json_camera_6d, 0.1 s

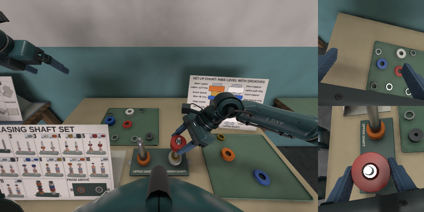R 70 137 399, -58 68 46, -17 -65 74, 57. L -409 -133 400, 0 19 98, 100 0 0, 110. Base. Head 0 41. Camera 1362, 0 -75 -66
{"right": {"position": [0.070, 0.137, 0.399], "rotation": [-0.798, -0.351, -0.491, -0.172, -0.648, 0.742], "gripper": 0.057}, "left": {"position": [-0.409, -0.133, 0.400], "rotation": [0.003, -0.983, 0.186, 1.000, 0.003, 0.000], "gripper": 0.110}, "base": [0.000, 0.000, 0.000], "head": [-0.001, 0.722]}

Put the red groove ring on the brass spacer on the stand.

{"right": {"position": [0.071, 0.168, 0.426], "rotation": [-0.798, -0.351, -0.490, -0.170, -0.649, 0.742], "gripper": 0.046}, "left": {"position": [-0.409, -0.133, 0.400], "rotation": [0.003, -0.983, 0.186, 1.000, 0.004, 0.000], "gripper": 0.110}, "base": [0.000, 0.000, 0.000], "head": [-0.001, 0.721]}
